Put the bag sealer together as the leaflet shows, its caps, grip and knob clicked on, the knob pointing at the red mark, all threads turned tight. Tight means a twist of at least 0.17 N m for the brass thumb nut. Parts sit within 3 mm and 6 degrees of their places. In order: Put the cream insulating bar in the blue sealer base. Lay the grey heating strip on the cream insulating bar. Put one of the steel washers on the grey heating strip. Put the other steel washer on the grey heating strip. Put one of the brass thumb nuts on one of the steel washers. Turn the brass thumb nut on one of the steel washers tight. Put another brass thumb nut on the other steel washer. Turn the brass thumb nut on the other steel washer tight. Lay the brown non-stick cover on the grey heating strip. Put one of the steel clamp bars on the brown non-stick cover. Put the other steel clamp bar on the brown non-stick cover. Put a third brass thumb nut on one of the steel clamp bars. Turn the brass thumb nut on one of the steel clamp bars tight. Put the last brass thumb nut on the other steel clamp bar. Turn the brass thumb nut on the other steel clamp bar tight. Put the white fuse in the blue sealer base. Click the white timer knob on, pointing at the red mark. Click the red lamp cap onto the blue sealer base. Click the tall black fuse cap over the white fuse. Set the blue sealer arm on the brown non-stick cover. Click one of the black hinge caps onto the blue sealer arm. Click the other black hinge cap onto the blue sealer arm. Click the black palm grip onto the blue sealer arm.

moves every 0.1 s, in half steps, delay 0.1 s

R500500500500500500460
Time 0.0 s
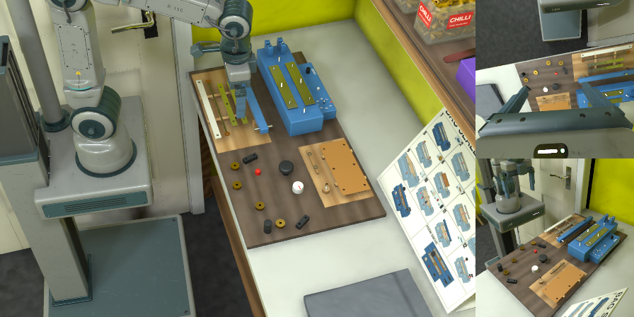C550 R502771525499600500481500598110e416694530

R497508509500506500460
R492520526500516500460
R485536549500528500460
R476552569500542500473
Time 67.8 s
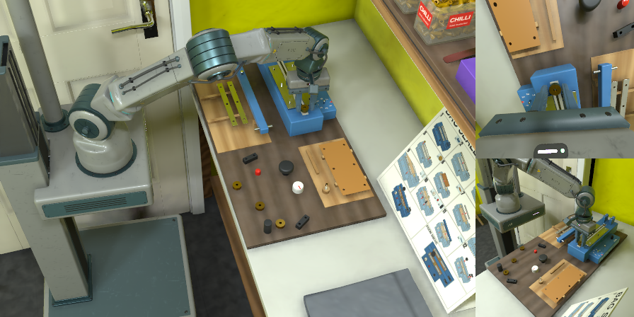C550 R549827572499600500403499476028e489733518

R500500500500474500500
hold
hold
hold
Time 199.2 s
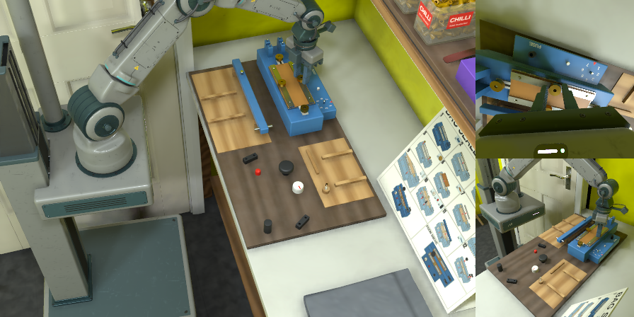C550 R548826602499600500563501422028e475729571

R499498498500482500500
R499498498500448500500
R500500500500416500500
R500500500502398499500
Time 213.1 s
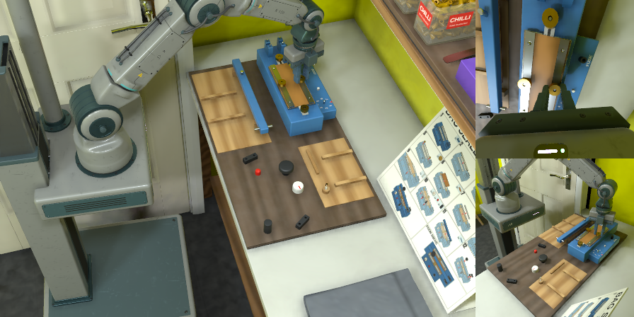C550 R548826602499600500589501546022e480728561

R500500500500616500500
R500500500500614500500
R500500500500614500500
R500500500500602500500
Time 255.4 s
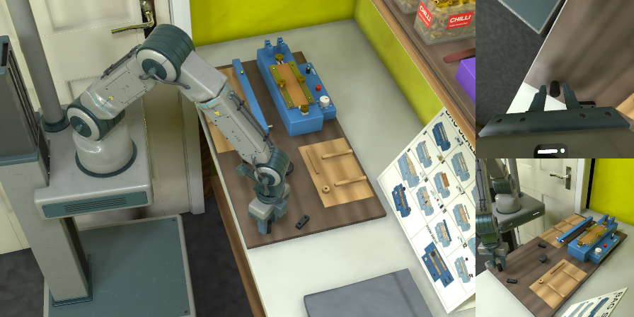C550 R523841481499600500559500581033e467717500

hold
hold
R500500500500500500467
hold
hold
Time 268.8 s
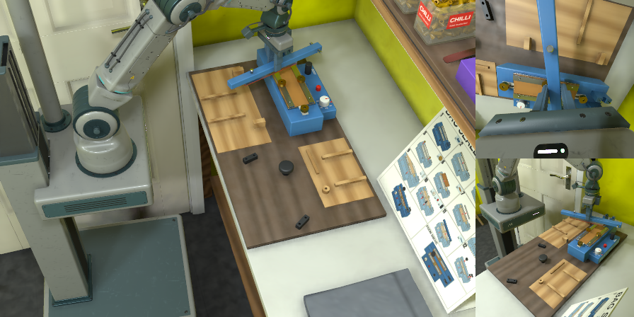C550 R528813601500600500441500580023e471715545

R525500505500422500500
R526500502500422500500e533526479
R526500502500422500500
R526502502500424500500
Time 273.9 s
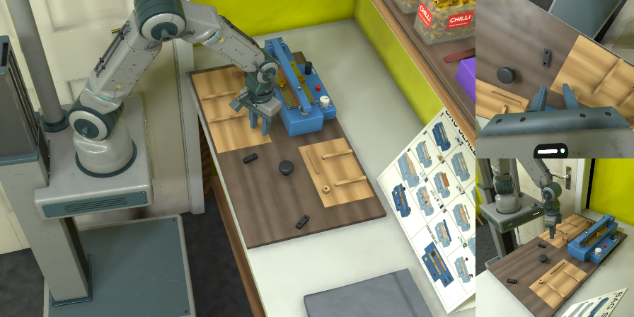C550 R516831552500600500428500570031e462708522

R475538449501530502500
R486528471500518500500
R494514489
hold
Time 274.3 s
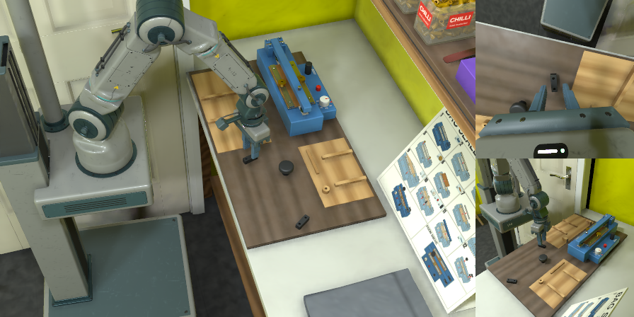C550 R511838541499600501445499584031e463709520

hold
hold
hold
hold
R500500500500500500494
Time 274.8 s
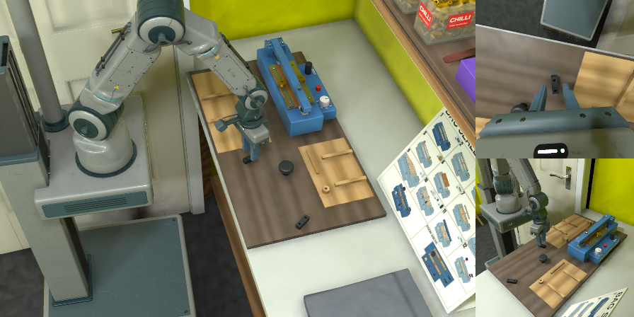C550 R511839540500600501447499585031e463709520

hold
hold
hold
R500508500
R500520500
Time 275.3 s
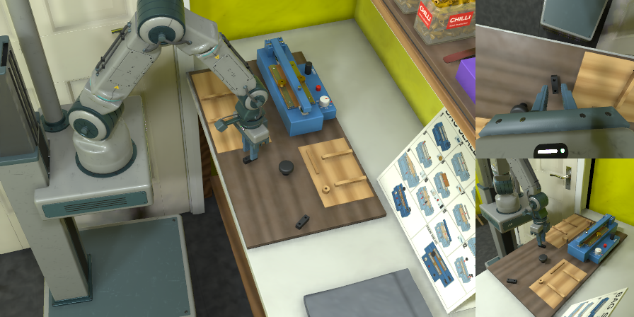C550 R511839540500600501447499585025e463709520

R500526500
R500520500
R500512500
hold
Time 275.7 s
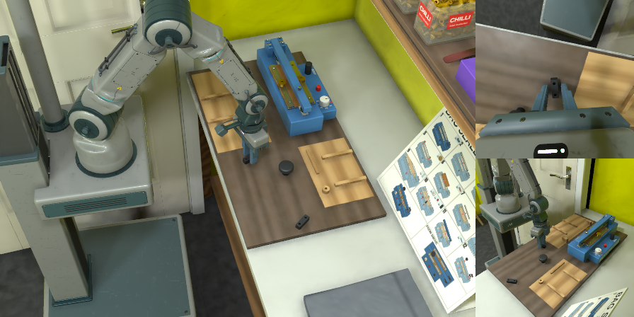C550 R511844540500600501447499585025e467711520

hold
hold
R500500500500500500474
hold
hold
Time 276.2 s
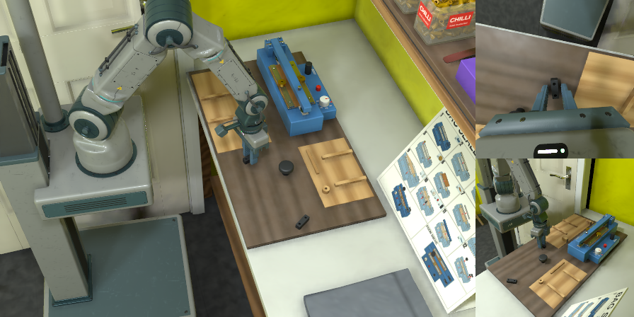C550 R511844540500600501447499585014e467711520

R499500498
hold
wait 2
R501484510500498500500
R503468522500492500500
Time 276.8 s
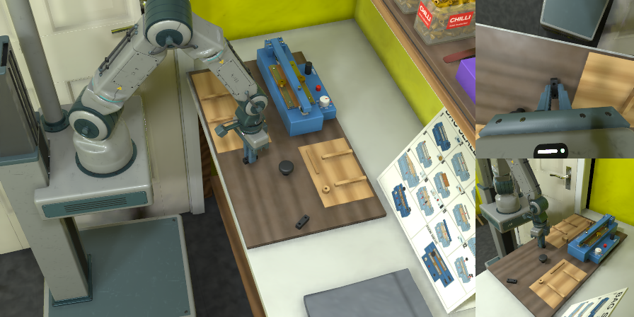C550 R511844540500600501447499585013e467711520

R508454550500480500500
R512452576500470500500
R513452592500466500500
R514456594500464500500
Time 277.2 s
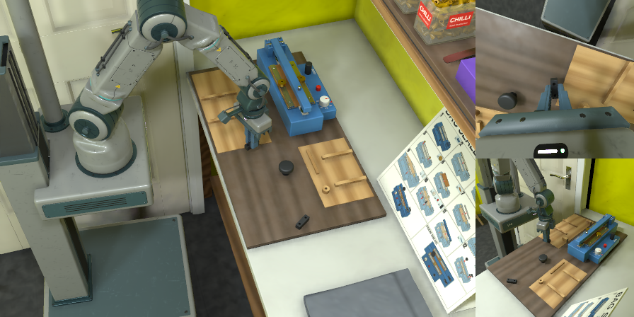C550 R512836550500600500436500577013e463709523

R515460596500462500500
R515464596501462502500
R513464599500462500500
R515464598500462500500
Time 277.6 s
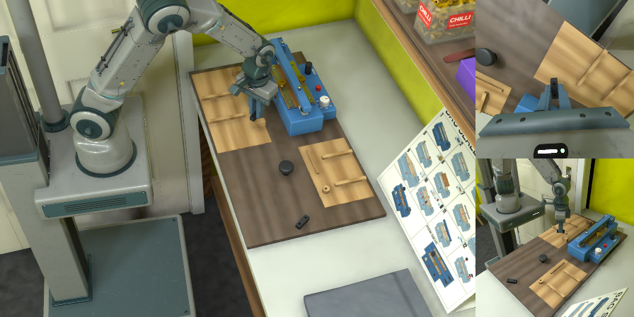C550 R515827570499600500418499557013e464709529

R515466598500462500500
R515470598502462499500e531522525
R515472598502462499500
R515472598500462500500
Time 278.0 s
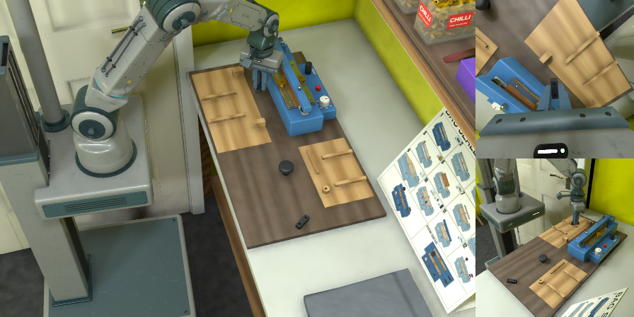C550 R518820590499600500405499533013e469712535

R515474603500460500500
R515476603502460499500
R515482603502460499500
R516488600500460500500
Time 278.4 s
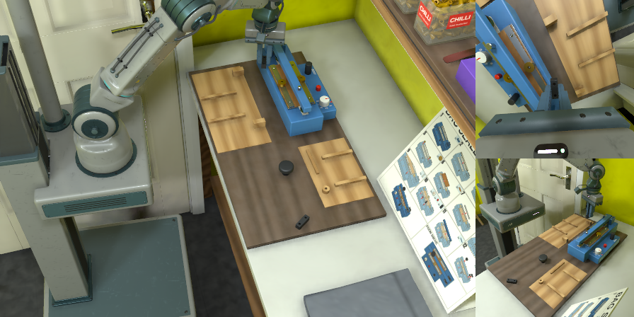C550 R521814611499600500400499505013e476719544

R515498598500462500500
R512506589502466499500
R508514563501476497500
R505516536501486497500
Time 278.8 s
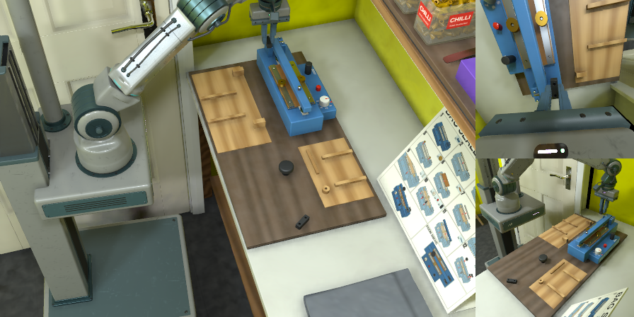C550 R523814632498600500403499477013e483730557

R502510514
hold
hold
hold
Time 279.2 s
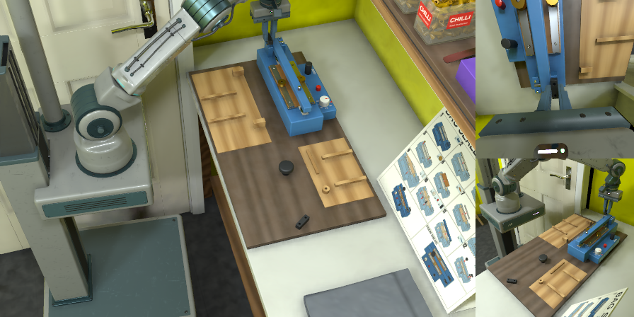C550 R524816636500600501404500471013e484733561

hold
R500504500498500501500
R500508500
R501508502
R500506500
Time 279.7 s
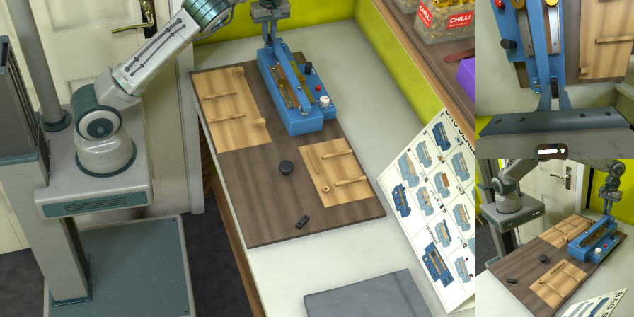C550 R524817636499600500404499471013e484733561

hold
R500504500
R500504500
hold
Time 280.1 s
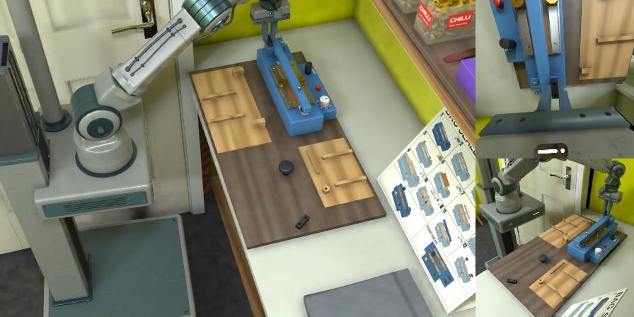C550 R524818636499600500404499471013e484734562

hold
hold
R500502500
R500506500
R500510500
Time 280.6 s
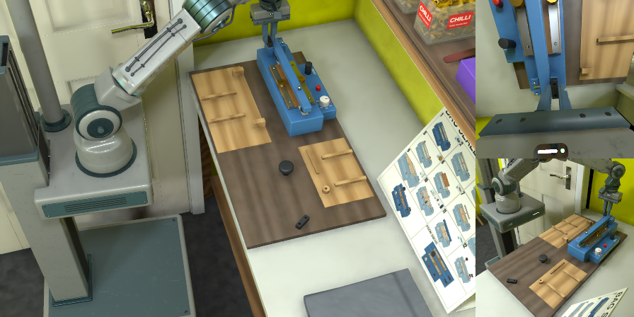C550 R524818637499600500404499471013e485734562

R500514500
R500520500
R500524500
R500524500
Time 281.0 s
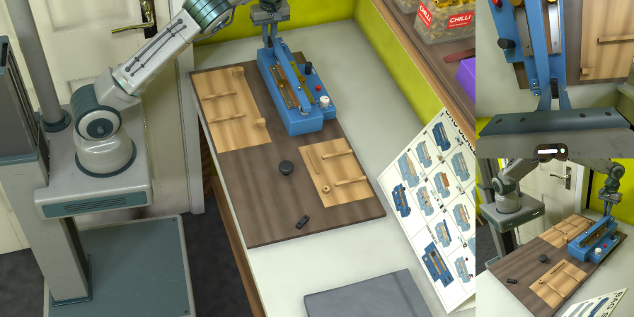C550 R524819637500600500404500472013e485734562

hold
hold
R500512500
R500502500
R500496500
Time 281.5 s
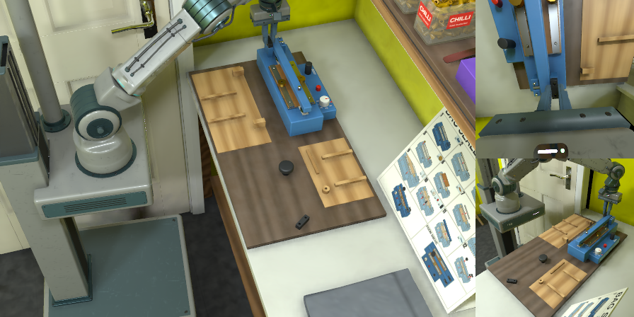C550 R524819637500600500404500472013e485734562

R500494500
hold
R500492500
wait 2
R500492500500498500510
R500492500500498500507
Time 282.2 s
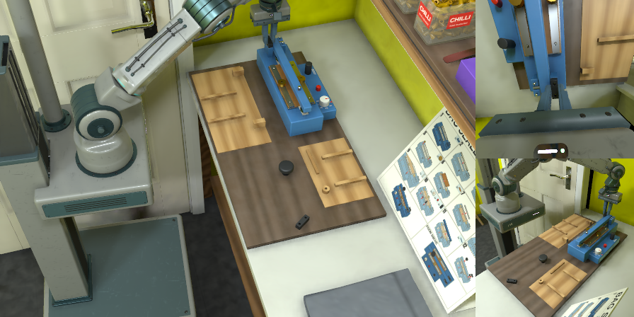C550 R524819637499600500404499471013e485734562

hold
hold
hold
R499502498
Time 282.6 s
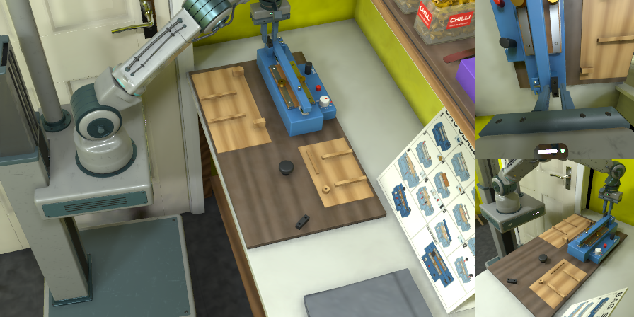C550 R524818637499600500404500471020e484734562

hold
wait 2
R501484491500502500506
R503472478500506500500e497486478
R507474443500512500500
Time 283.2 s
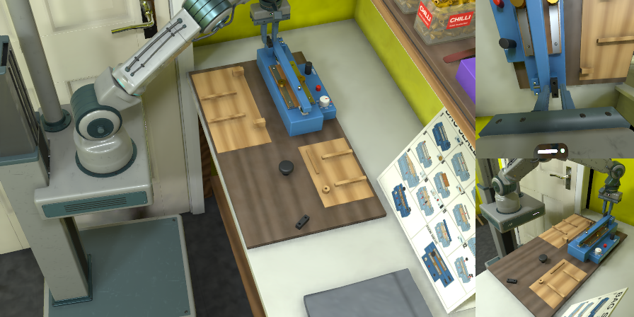C550 R524817636499600500404499471026e484733561

R511486410500516500500
R515494390500520500500
R514496388500522500500
R515500390501522502500
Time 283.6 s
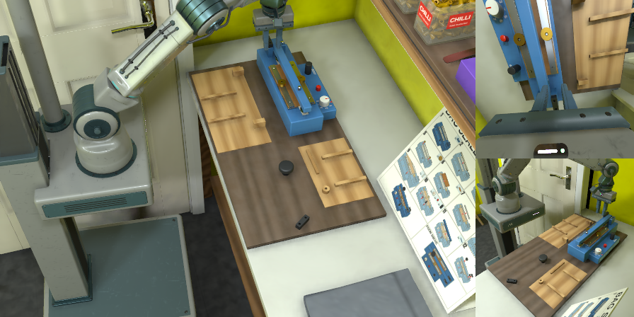C550 R526813620500600500402500482026e482726549

R515502390501520502500
R515504390498520501500
R513506391498520501500e481478441
R513510393500520500500
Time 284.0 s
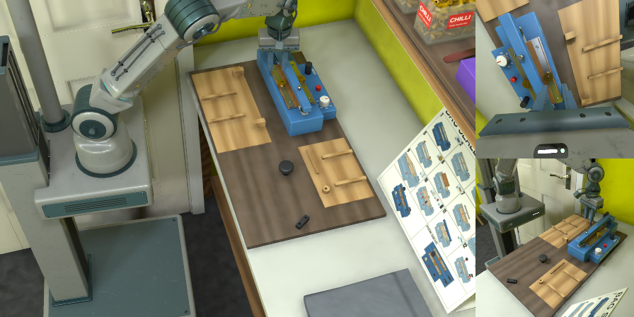C550 R530814597499600500400499497026e477719536

R515514390500520500500
R513516393500520500500
R513520393498520501500
R515522390498522501500
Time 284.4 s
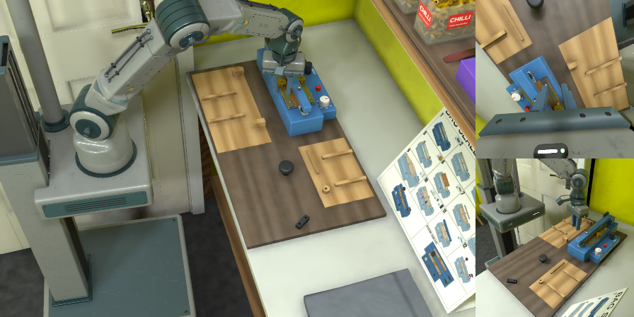C550 R533816575500600501401499511026e473715525

R513522393500522500500
R511522393500520500500
R514522394500520500500
R513524393500520500500e499510452
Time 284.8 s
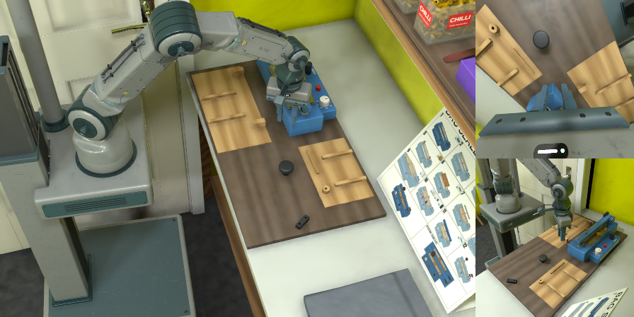C550 R536821552500600501404499526026e471714516

R513526393500520500500
R513528393500520500500
R514528394498520501500
R514528394498520501500
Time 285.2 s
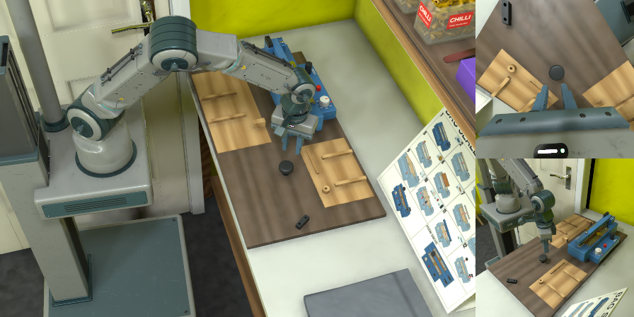C550 R539826530499600501409499540026e471717506

R514526394500520500500
R514528394500520500500
R514528394499520498500
R511530400499520498500
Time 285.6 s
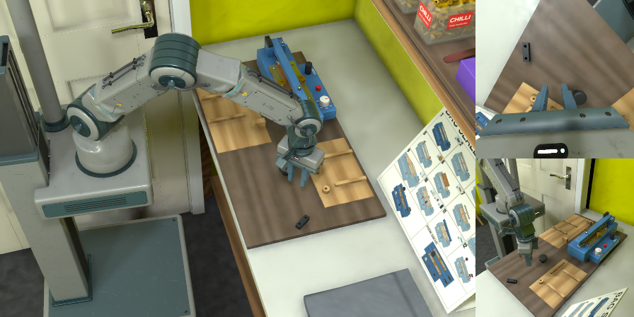C550 R542832508499600501415499553026e472721498

R510528408500518500500
R509524432498512501500
R506518460498508501500
R503510482e499510485
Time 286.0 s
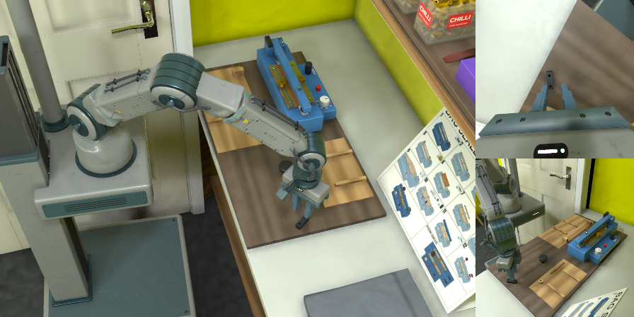C550 R545838489499600501423499563026e474727490

Re497506490
hold
hold
hold
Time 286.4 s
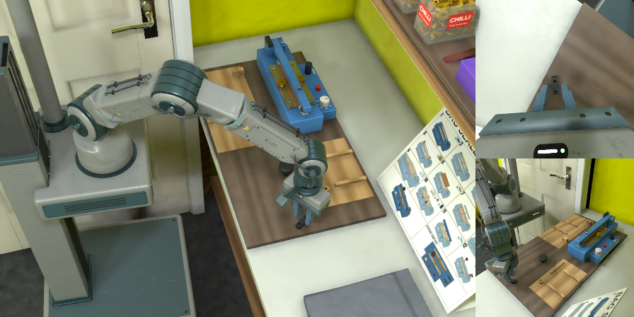C550 R545840487499600500424499565026e474729488

hold
R501512502
R501524502
R500526500
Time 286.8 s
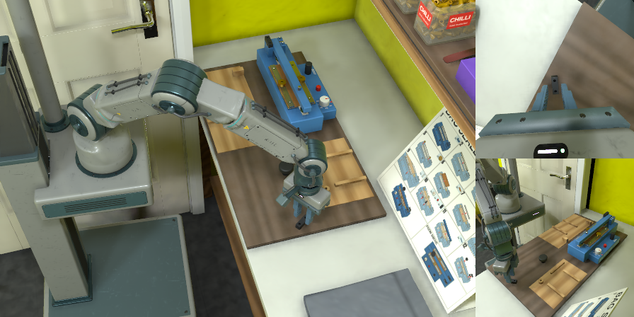C550 R545840487499600500424499565026e474729488

R498518501
R498508501
hold
R500500500
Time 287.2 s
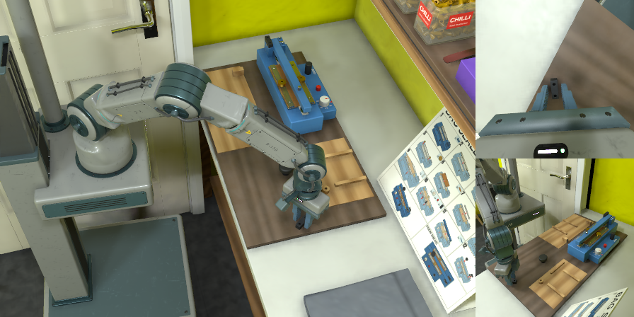C550 R545844487499600500424499564026e476731488

hold
R500500500502500499474
hold
R500500500
hold
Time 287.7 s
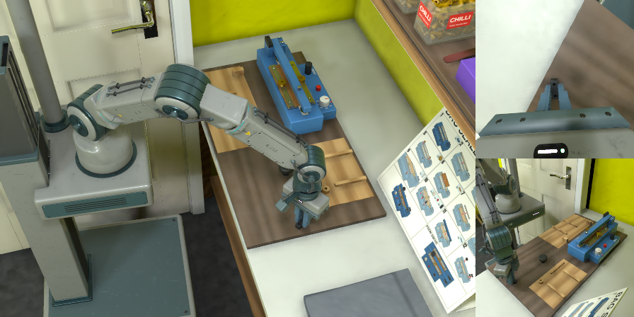C550 R545844487499600501424499565013e475731487

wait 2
R500484513500498500500
R499466530500496500500
R497456562498490501500
R495456588500484500500
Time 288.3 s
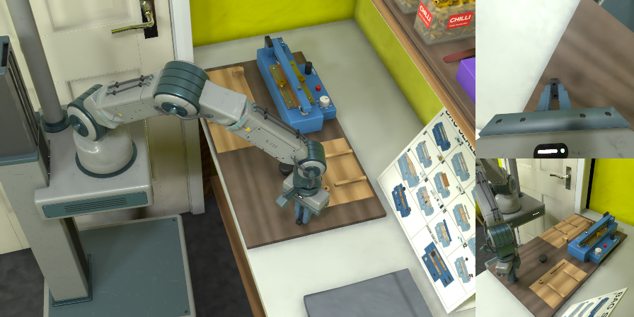C550 R545841490500600501423499563013e475729489

R494456603500480500500
R492456606500480500500
R492458606500480500500
R494460605500480500500
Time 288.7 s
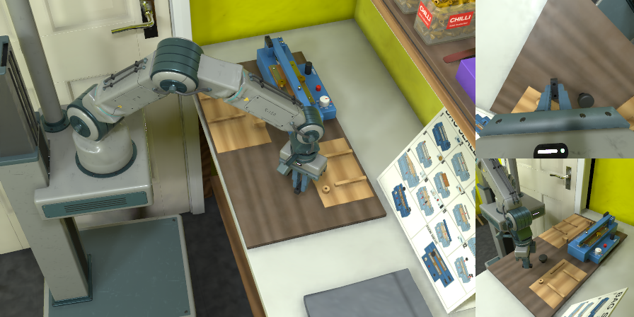C550 R543832510500600500415499553013e472722499

R494460605500480500500
R492460606501480502500
R492460606503480501500e500488534
R495462607502480499500e502492533
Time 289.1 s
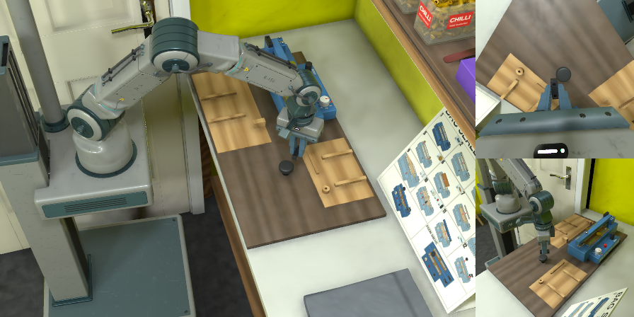C550 R542823532499600500408499540013e471717508

R495464607500480500500
R493464607500480500500
R495464607500480500500
R493466607500480500500
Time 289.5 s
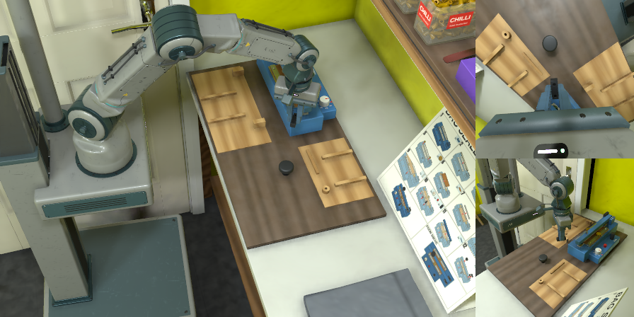C550 R540816554499600500404499526013e472715516

R494472609500480500500
R494478609502480499500
R494486611502480499500
R494494611500480500500
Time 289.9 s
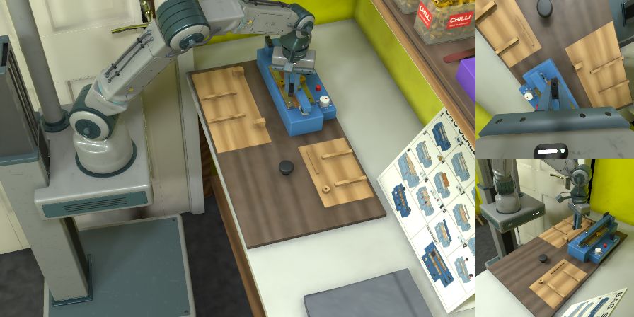C550 R539809577499600500401499512013e475716526

R493502614500478500500
R493508614500478500500e535536556
R492512612500478500500
R494512611502480499500
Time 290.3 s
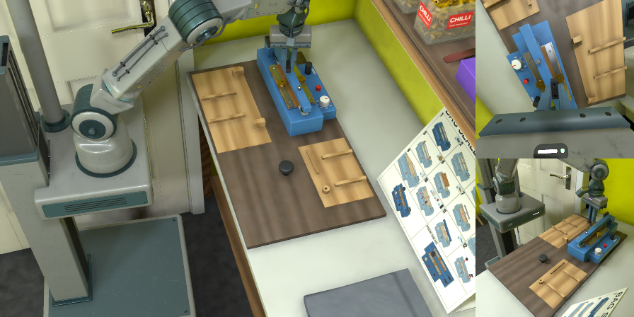C550 R537809600499600500400499496013e481722538

R492512612502480499500
R494512611500480500500
R495514607500480500500
R494516599502482499500
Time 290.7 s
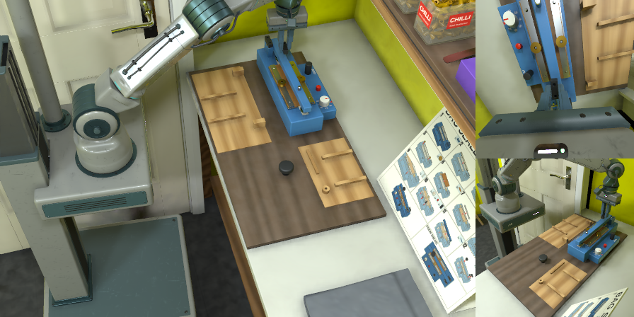C550 R535812623499600500402499482013e486732553

R495516569502486499500
R497518541500492500500
R499512517
hold
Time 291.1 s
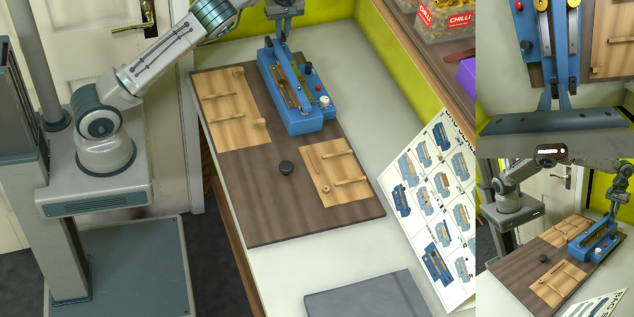C550 R534815639498600500404498472013e488741566

hold
hold
R500504500502498499500
R499506498
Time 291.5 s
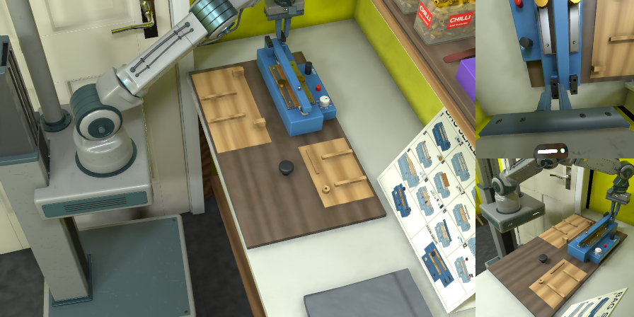C550 R534816639498600500404499472013e488741566

R499506498499498498500
R500504500
R500504500
R499504498
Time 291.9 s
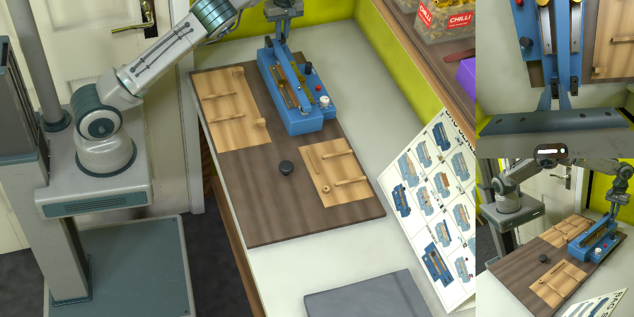C550 R534817639499600500404500470013e488741566

R499504498
R500504500
hold
hold
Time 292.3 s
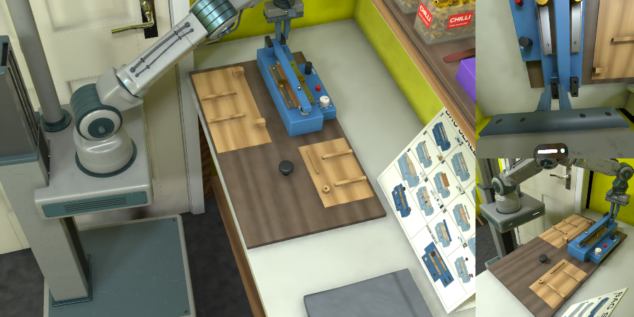C550 R534818639499600500404499470013e488741566

hold
R500502500
R500504500
R500510500
R500514500
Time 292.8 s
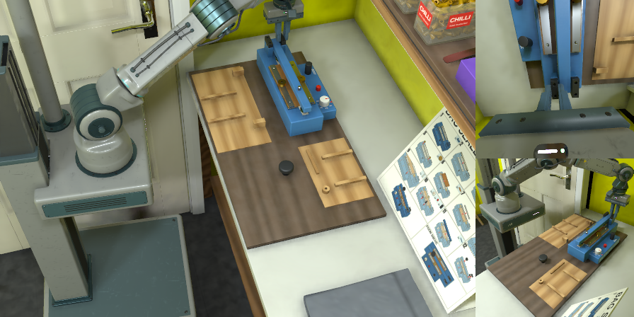C550 R534819639499600500404499470013e488741566

R500520500
R500524500
hold
hold
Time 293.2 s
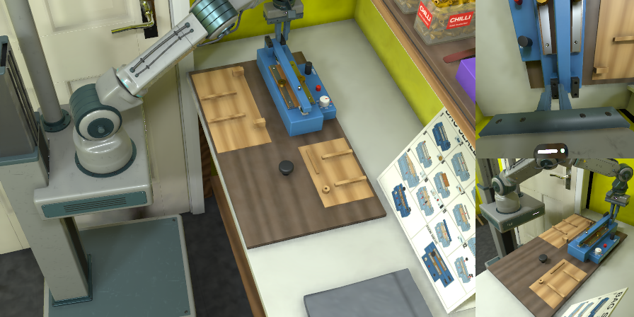C550 R534819639500600500404500470013e488742566

R500512500
R500502500
R500496500
R500494500
R502492499
hold
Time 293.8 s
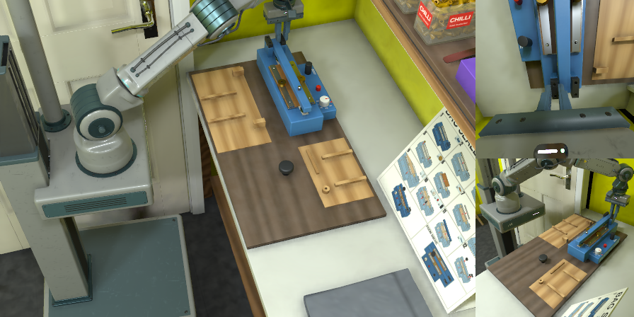C550 R534819639499600500404499470013e488742566

hold
R500492500500500500510
R500492500502500499507
R499496498
R499502498500500500500
